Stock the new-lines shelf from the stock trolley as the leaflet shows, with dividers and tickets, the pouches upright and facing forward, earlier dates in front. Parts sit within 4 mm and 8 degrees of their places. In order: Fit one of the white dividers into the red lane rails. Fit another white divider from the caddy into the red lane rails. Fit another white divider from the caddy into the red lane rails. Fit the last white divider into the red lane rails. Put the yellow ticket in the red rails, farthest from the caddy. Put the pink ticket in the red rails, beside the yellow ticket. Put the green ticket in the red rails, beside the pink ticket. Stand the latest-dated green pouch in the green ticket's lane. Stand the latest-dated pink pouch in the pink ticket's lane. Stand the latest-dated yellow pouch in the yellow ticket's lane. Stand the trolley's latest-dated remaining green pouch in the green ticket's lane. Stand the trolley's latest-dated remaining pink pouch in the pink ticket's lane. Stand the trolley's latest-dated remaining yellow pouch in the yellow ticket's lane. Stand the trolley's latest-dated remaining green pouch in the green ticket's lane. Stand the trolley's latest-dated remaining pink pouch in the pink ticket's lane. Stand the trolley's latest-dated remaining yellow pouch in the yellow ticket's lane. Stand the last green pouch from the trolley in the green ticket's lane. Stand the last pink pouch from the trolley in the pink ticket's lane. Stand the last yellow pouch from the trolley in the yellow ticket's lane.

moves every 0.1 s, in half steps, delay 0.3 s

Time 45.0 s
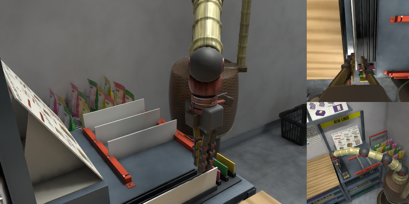C523 R528619414500600501445499583017e545515514

hold
hold
R497498503
R496496504
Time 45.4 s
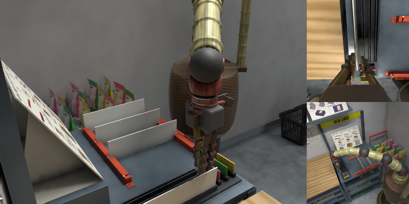C523 R528618414500600500445500583017e545515514

hold
R497496503
hold
hold
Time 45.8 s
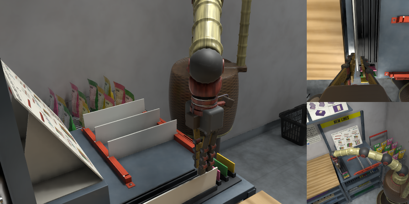C523 R527619414500600500445500583017e545515514

R500514503
R500530503500498500500
R501542504
R499536501
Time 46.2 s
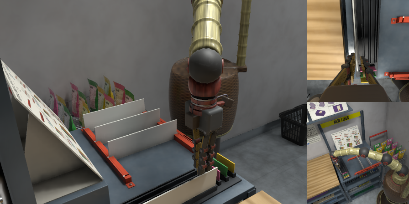C523 R527619414500600500445500583017e545516514

R500520503
R498506504
hold
R498496504500500500483
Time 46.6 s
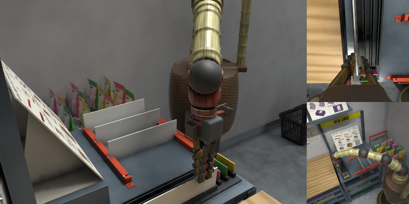C523 R528627414500600500444500583017e544520512

hold
hold
hold
hold
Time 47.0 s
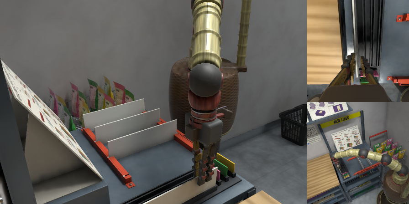C523 R528627414500600500444500583017e544520512

hold
hold
hold
R500492503
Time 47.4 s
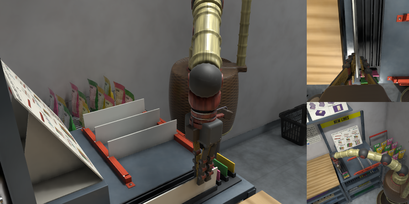C523 R528627414500600500444500583003e544520512

R500472503
R498448504
R497420514
R495410530
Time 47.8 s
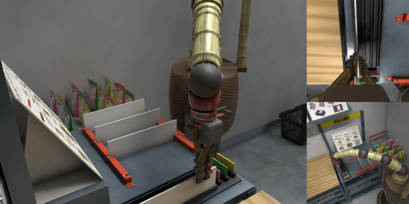C523 R528626414500600500444500583003e545519513

R489432562
R486468593500502500500
R484494611501504499500
R484494611
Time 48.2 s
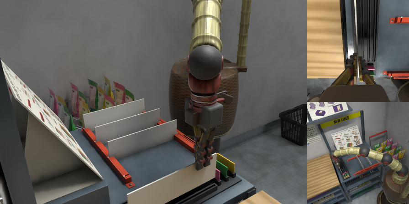C523 R527612418500600500444500583003e545507520

R484496611503502500500
R482498610501502501500
R482498610501504501500
R484500606
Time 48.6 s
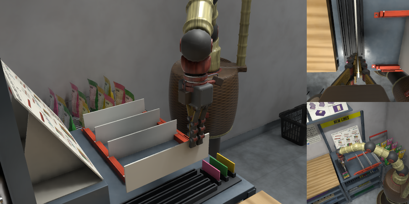C523 R524611439500600499445501584003e544491534

R487518589
R491538563
R495548532
R498542510
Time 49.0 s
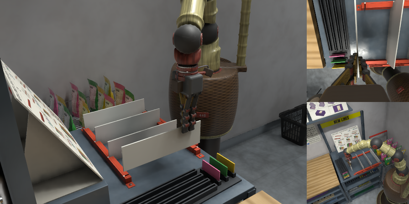C523 R521612462500600499447501585003e544482547

R500524503
R500506503
hold
hold
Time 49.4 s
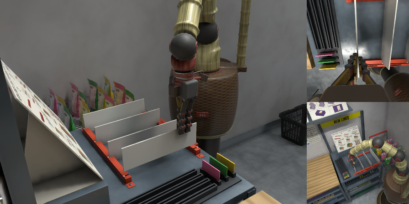C523 R520621466500600501447499585003e542485545

hold
hold
hold
R501496501
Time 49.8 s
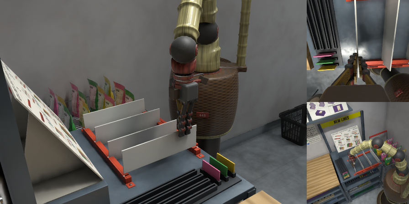C523 R520621467500600500447500585003e543484545

hold
hold
hold
R501498504
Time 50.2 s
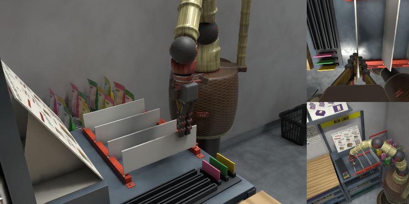C523 R520621466500600500447500585003e543484545

R504500504
hold
R500500503
R500498503
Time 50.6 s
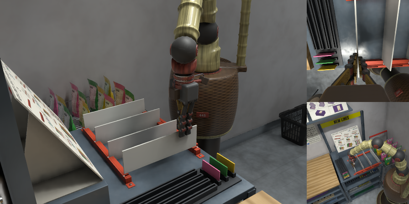C523 R521621467500600500447500585003e543484545

hold
hold
hold
hold
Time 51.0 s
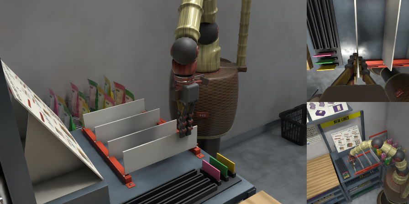C523 R521622467500600500447500585003e543484545

hold
hold
R498496504
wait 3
R500500503
R500502503
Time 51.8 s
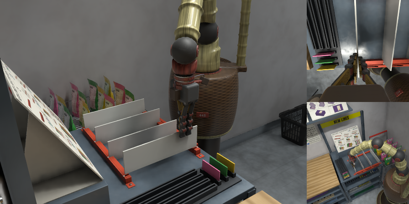C523 R521622467500600500447500585003e543484545

R500504503
R500502500
R500504500
R499504501
R500510503
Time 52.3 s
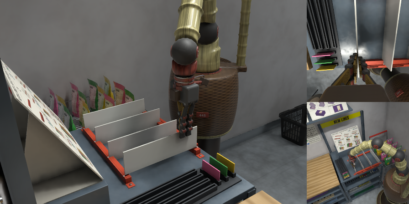C523 R521623467500600500447500585003e543485545

R500514503
R500520503
R499518501
R500512503
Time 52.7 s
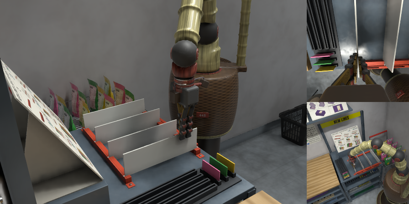C523 R521625467500600500447500585003e542486544

hold
hold
hold
hold
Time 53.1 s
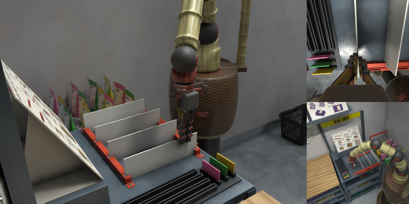C523 R521629467500600500447500585003e542488542

R499496501500500500511
hold
hold
hold
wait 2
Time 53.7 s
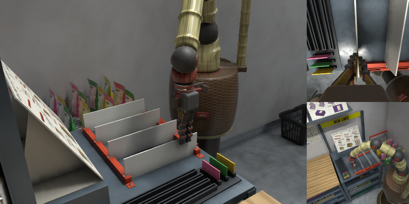C523 R521629467500600500447500585010e542488542

R500482503
R500458503
R506440497500502500500
R517444492500508500500
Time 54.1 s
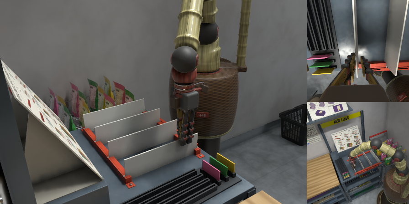C523 R521628467500600500447500585017e542487543

R525462485500518500500
R526482484500530500500
R525494482501538499500
R523498484500540500500
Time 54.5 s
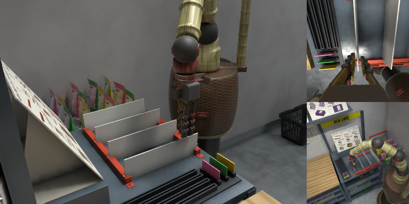C523 R524618465500600500452500588017e544483546

R522496485500542500500
R523496487500542500500
R523496487499542499500
R523498487499540499500
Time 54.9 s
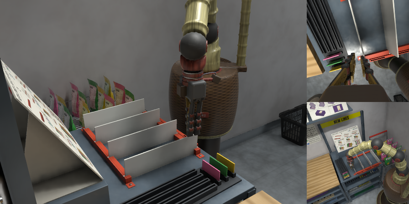C523 R528618461500600500474500597017e547484544

R522498485500540500500
R522496485500540500500
R522496485500542500500
R522496485500542500500
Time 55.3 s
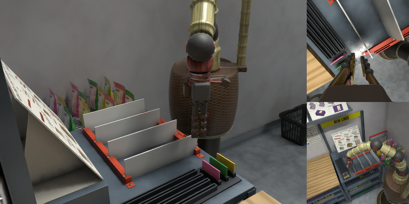C523 R533618458500600500504500600017e549485542

R522496485500540500500
R522496485499540501500
R523496487497542500500
R523498487499542499500
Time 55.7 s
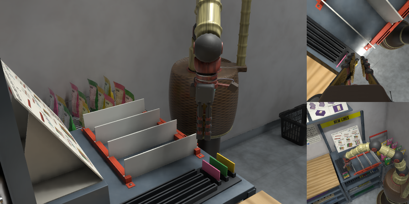C523 R537617455500600501532499595017e551487540

R522496485500540500500
R522498485500540500500
R522498485500542500500
R522498488500542500500
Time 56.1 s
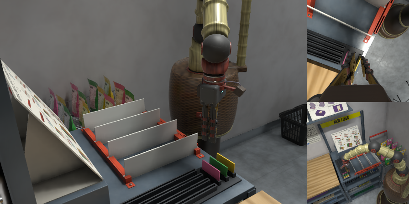C523 R543617451500600500561500579017e553488538

R525502482499534499500
R530516480499522499500
R526534481
R517546489
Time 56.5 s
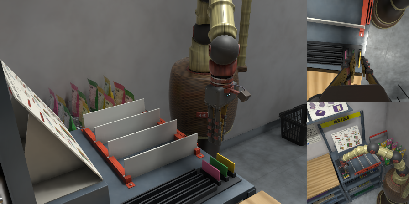C523 R547618448500600501579500561017e555490535

R506540497499500501500
R500520503
hold
R498494504499500499500
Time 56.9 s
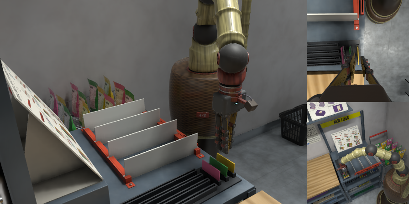C523 R552627444500600501583500556017e557495530

hold
hold
R499516501
R500532503
